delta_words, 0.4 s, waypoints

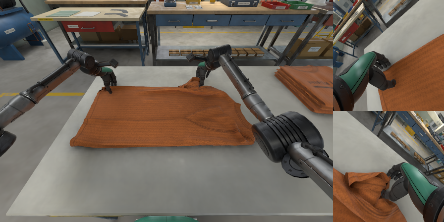R 176 399 576, -2 100 0, 1 0 100, 50, tips 15 14 124, 21 79 125, 4 79 125, -13 80 122, -28 82 109. L -279 405 535, 1 100 -2, 1 -3 -100, 50, tips 15 -14 124, 21 -79 126, 4 -79 125, -13 -80 122, -28 -82 109. Base. Head 0 36. Camera 420, 0 74 68, 100 0 0

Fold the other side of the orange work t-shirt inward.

R away 2 tipright 1 close 13t500507500i500494500m500493500r500493500l500493500 L left 1 down 4 near 3 tipnear 1 cw 1 tipleft 1 close 11t500494500i501507500m500507500r500507500l500506500 B500500500 E500500
